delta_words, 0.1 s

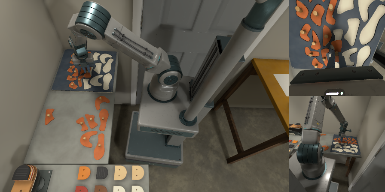R -295 821 702, 1 100 1, 98 -1 21, 11. Base. Camera 1687, 7 84 54, 100 -8 0

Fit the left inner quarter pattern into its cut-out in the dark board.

R left 3 down 3 away 29 cw 6 close 11 B500500500
